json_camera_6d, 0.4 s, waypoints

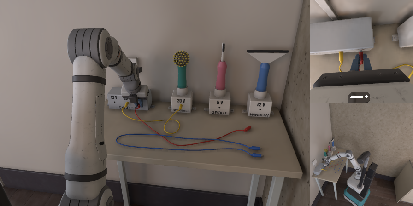R -72 6 1207, 14 56 82, 98 6 -20, 11. Base. Camera 648, -6 -87 -49
{"arm": {"position": [-0.072, 0.006, 1.207], "rotation": [0.160, -0.826, 0.540, 0.977, 0.056, -0.204], "gripper": 0.011}, "base": [0.000, 0.000, 0.000]}

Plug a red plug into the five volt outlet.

{"arm": {"position": [-0.069, -0.002, 1.220], "rotation": [0.158, -0.834, 0.528, 0.977, 0.056, -0.204], "gripper": 0.000}, "base": [0.000, 0.000, 0.000]}
